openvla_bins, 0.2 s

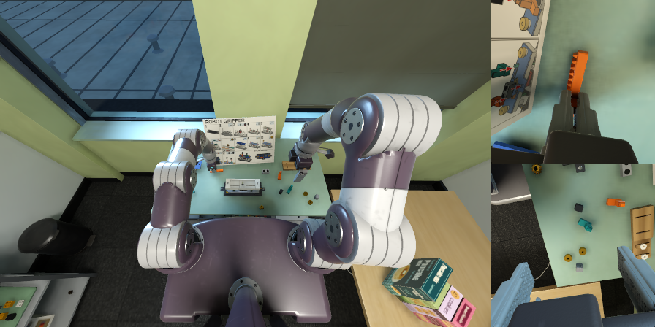R 211 23 695, 0 53 85, 0 -85 53, 94. L -197 39 1026, 0 54 84, 14 84 -53, 7. Base. Head 0 58. Camera 915, 0 -53 -85

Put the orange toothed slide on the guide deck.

128 128 128 128 128 128 255 129 124 120 128 128 128 0 128 128 128 128 128
